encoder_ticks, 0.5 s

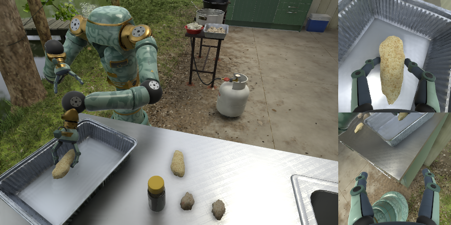R joints 39 22 -33 139 50 -90 114, 338 18 1027, 42 68 -60, 76 -62 -17, 83, tips 0 -50 96, 0 49 97. L joints 64 39 -52 86 -150 76 -35, 573 234 967, 67 20 -71, 31 -95 3, 36, tips 0 20 97, 0 -26 97. Torso joints 377. Camera 766 658 1436, -70 -35 -62, -45 89 1
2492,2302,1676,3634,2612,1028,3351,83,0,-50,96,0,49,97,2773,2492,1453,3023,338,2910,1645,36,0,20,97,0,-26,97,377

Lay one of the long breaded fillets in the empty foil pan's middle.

2492,2302,1676,3634,2611,1028,3351,83,0,-49,96,0,49,97,2739,2484,1436,3003,302,2873,1669,20,0,15,96,0,-19,96,377
